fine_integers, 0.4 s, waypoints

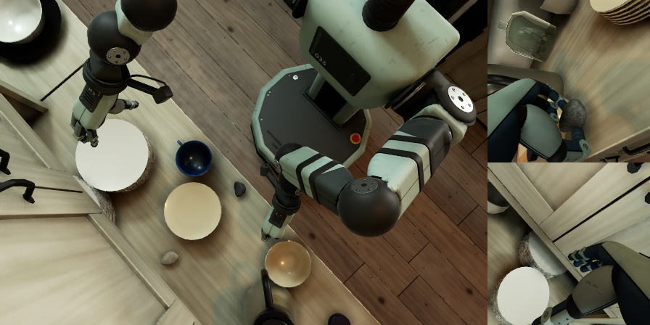R 545 -183 391, 0 0 -100, 100 0 0, 81, tips 13 -10 103, 18 89 104, 3 90 105, -11 90 102. L 448 174 60, -2 25 -97, -96 -27 -5, 16, tips 14 -19 91, 14 -58 91, 5 -38 54, -9 -35 49. Camera 475 94 1048, -8 -10 -99, -73 68 -1
54528,-18305,39090,-22209,-22195,16,8060,1251,-1033,10330,1776,8897,10428,329,8961,10529,-1056,8988,10219,44798,17369,6001,-23518,17689,2470,1624,1381,-1921,9064,1444,-5836,9099,530,-3775,5406,-872,-3482,4861

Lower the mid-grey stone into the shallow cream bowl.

54572,-18233,39105,-22223,-22204,12,8060,1251,-1032,10330,1776,8897,10428,329,8961,10529,-1056,8988,10219,46124,22012,7930,-27033,12137,1564,1220,1371,-2114,8945,1496,-5494,8991,531,-3777,5397,-870,-3485,4853
